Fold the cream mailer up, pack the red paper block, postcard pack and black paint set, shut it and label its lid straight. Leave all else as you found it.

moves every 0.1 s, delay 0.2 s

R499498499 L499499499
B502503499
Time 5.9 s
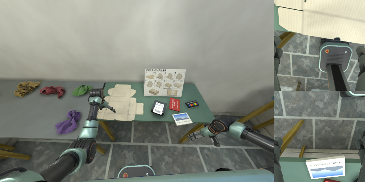C547 R607673299500600500400500496126t500425646i512574647m488574647e632577233 L431671350500600500600500504126t500575645i512426647m488426647e434624271 E497547

B508511497
B515522494
B523532491
B529540489
B533546488
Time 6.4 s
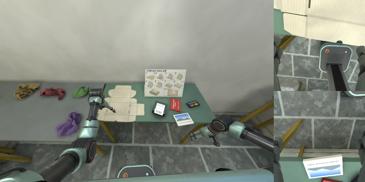C547 R606673300499600500400499496126t500425646i512574647m488574647e631577234 L430671351499600500600501504126t500575645i512426647m488426647e433624272 E497547

R499500500 B535549486
B536549486
B536549486
B533545487
R499498499 B527538489
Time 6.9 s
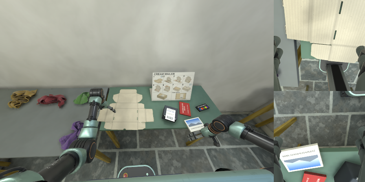C547 R607673299500600500400500496126t500425646i512574647m488574647e635577232 L431671351500600500600500504126t500575645i512426647m488426647e437624270 E497547

B522532491
B515522494
B508512497
hold
hold
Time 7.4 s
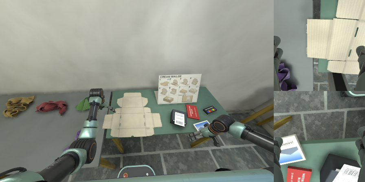C547 R608673298500600499400500496126t500425646i512574647m488574647e634576232 L432672350500600500600500504126t500575645i512426647m488426647e437624270 E497547

hold
hold
hold
hold
hold
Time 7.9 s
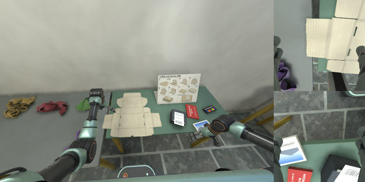C547 R607673299500600500400500496126t500425646i512574647m488574647e631577233 L431671351500600500600500504126t500575645i512426647m488426647e434624272 E497547

hold
hold
hold
R499501499e499504499 L499502499
R499507499e499511499 L498508499e500508501
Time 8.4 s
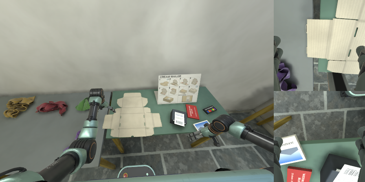C547 R607673299500600500400500496126t500425646i512574647m488574647e632577233 L431671350500600500600500504126t500575645i512426647m488426647e434624272 E497547

R499515499e499519499 L499516499e500515501
R499522499e497530496 L499522499e500520501
R499525499e495536494 L500525499e500521500
R499522499e497530496 L499523499e500520501
R500519499e499523499 L499520499e500520501
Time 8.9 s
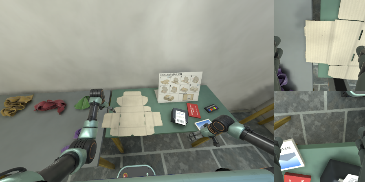C547 R607674299500600500400500496126t500425646i512574647m488574647e631578232 L431672350500600500600500504126t500575645i512426647m488426647e434623271 E497547

R499515499e503512504 L499515499e500519501
R499507499e506499508 L499508499e500515502
hold
hold
L499499499
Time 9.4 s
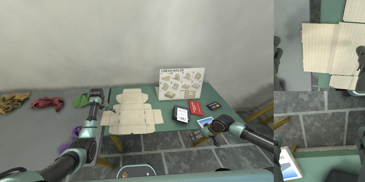C547 R607673299500600500400500496126t500425646i512574647m488574647e632577233 L431671350500600500600500504126t500575645i512426647m488426647e434624271 E497547

hold
hold
E502511
E507531
E511550
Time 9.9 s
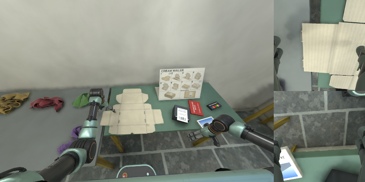C547 R607673299500600500400500496126t500425646i512574647m488574647e632577233 L431671351500600500600500504126t500575645i512426647m488426647e434624272 E497547

E512553
E508537
hold
hold
hold
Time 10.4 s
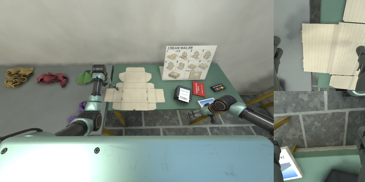C560 R611669296500600500400500501126t500425646i512574647m488574647e632573230 L437667356500600500600500499126t500575645i512426647m488426647e436620277 E500559

hold
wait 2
R495498500500501501500t500505500i500495500m500495500 L500501496501511498500t500495500i500505500m500505500
R490496501501501503500t500512500i500488500m500488500 L501503493503522496500t500488500i500512500m500512500
R485495502502501504500i500489500m500489500 L500504491504525496500t500488500i500512500m500512500
R482495503501502505500t500510499i500490499m500490499 L500504491504526496500t500490500i500511500m500511500
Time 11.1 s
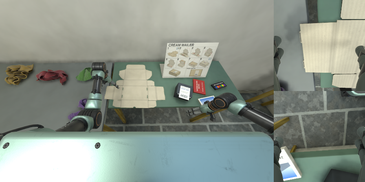C560 R609669297498600500400498502125t500428646i512570647m488570647e632573229 L438668356502600501599498488126t500572646i512429647m488429647e436620277 E500560

R478495504501502506500t500507499i500490499m500490499 L500504491503526496500t500493500i500511500m500511500
R476495505502502507500t500506500i500489500m500489500 L501504491503527496500t500495500i500511500m500511500
R476496506502502506500t500506500i500488500m500488500 L501503491504527496500t500495500i500511500m500511500
R476497506501502506500t500506500i500487500m500487500 L501503491505526496500t500494500i500511500m500511500
R475498506501501506500t500508500i500488500m500488500 L501503491505526496500t500492500i500511500m500511500
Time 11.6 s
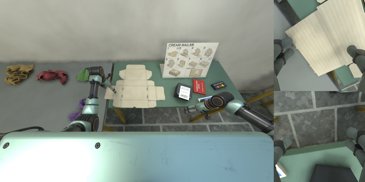C560 R598666300488599503401488505093t500442645i512553647m488553647e630578228 L439670351511599504580494441093t500558646i512448647m488448647e433623270 E500560

R475500507502500506500t500508500i500488500m500488500 L502502491505526496500t500492500i500511500m500511500
R476500507502500506500t500509500i500488500m500488500 L502501490506526497500t500491500i500512500m500512500
R477500507501501506500t500509500i500488500m500488500 L502501490507527497500t500491500i500512500m500512500
R476500507501500506500t500509500i500488500m500488500 L502501490507527497500t500491500i500512500m500512500
R476499507501500505500t500510500i500494500m500494500 L502500490508527497500t500491500i500511500m500511500
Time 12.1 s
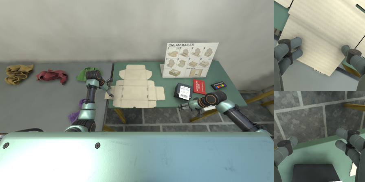C560 R585666304476597506403476506063t500454645i512535647m488535647e621594225 L440671347520598507541498409065t500547646i512464647m488464647e429625264 E500560

R476499508501500505500t500512500i500495500m500495500 L503500489508527496500t500489500i500506500m500506500
R476499508502499505500t500512500i500496500m500496500 L503500489508527497500t500488500i500504500m500504500
R476500508502499505500t500512500 L503499489509527497500t500487500
R476499508501499506500t500508498i500492498m500492498 L504499488510527497500t500492498i500508498m500508498
R476499508501499506500t500503500i500499500m500499500 L504498488511527497500t500496500i500501500m500501500
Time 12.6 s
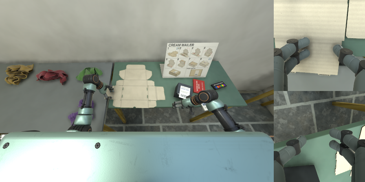C560 R572667309467594508406466505037t500470646i512524647m488524647e609609226 L442672341530595508491512401038t500531646i512476647m488476647e425627258 E500560

R476499508501499505500t500507498i500495499m500495499 L504497489511527497500t500498500
R476500507501499505500t500500501i500503501m500503501 L504497489511526497500
R476499508502499505500 L505497488511526497500
R476499508502499505500 L505497487512526497500
R476499508501499505500 L505496487512526497500
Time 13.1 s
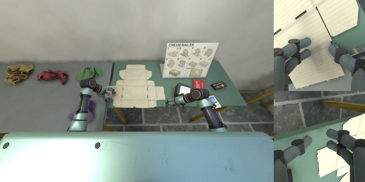C560 R558667314457590509410456502026t500478645i512521646m488521646e596619230 L445671335540591510446532422029t500524646i512478647m488478647e420628251 E500560

R476499507501498505500 L505496487513526498500
R477499508502498505500 L505495488513525498500
R479500507502499504500 L506495487513525497500
R482500506501499504500 L506494487514526497500
R485499504501499503500 L506494487514526497500
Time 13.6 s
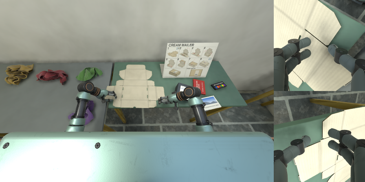C560 R545666319448585510415448498030t500476646i512523647m488523647e583625234 L448669329549587509420549466029t500524646i512477647m488477647e416627245 E500560

R489499503501499502500 L506495488513523497500
R494499502 L504497492508514498500
R498499500500500501500
hold
L500499499500500500500
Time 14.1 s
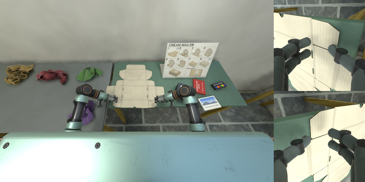C560 R539666321445583510417445496030t500476646i512523647m488523647e576628236 L451667323556583507417556508029t500524646i512477647m488477647e413627240 E500560

hold
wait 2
R501499498 L500498499
hold
L500499499
hold
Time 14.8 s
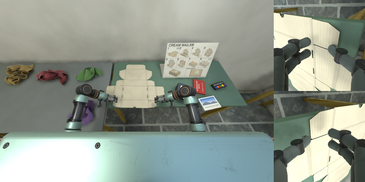C560 R539666321444582510417444496030t500476646i512523647m488523647e576628236 L451666323556582507417556508029t500524646i512477647m488477647e413627240 E500560

hold
R496504500 L496505499
R492509501 L492510500
R492510501 L492510500
R494509501 L494509500
R497507500 L498507499
R500505499 L500504499
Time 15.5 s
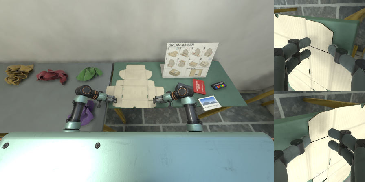C560 R537670322444582510417444496030t500476646i512523647m488523647e572629236 L449670324556582507417556508029t500524646i512477647m488477647e412626240 E500560

L501503499
R500502499
Lt500504501
Rt500497501
Lt500505501
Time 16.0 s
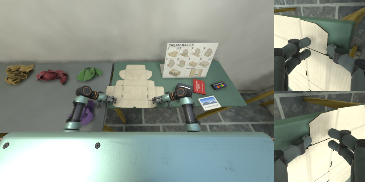C560 R536672322444582510417444496028t500478645i512523647m488523647e570629237 L448672324556583507417555508027t500521645i512477647m488477647e412626240 E500560

R499499498500500500500t500496501 L501499498
R498497497 L502498497t500506502
R495498497t500496501 L504498497
R493499498t500497501 L507499498t500505501
R492499499 L509500498
R492498500 L510499499
R493492500 L508493499
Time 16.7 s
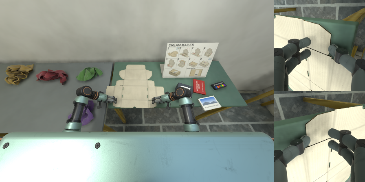C560 R534671321445583510417445496030t500475645i512523647m488523647e568629236 L449671323556583507417555508030t500525646i512477647m488477647e413627240 E500560

R494485500t500501500 L507486499t500500501
R492479500 L508479499t500496500
R489475499t500506499 L511475499t500493499
R485475499t500509499 L516475499t500490499
R483478499t500511498 L518477499t500488498
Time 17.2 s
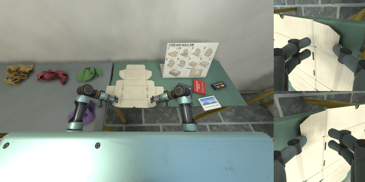C560 R531666321445583510416445496037t500469647i512523647m488523647e565630237 L452666323555583507417555508038t500533647i512477647m488477647e415627240 E500560

R492482499t500511498 L509480499t500487498
R505486500t500509498 L496485500t500490498
R516495500t500501500 L485495500t500498500
R521507498t500497501 L480508499t500503500
R522521498t500496501 L479521499
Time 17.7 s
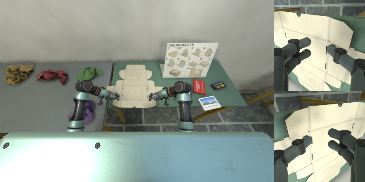C560 R528655321445583510417445496027t500479645i512523647m488523647e561630239 L456655323556583507417555508026t500521645i512477647m488477647e416628242 E500560

R519529499 L481529499
R511530500 L490530499
R503526500 L498526500
R499515499 L501515500
R499505499
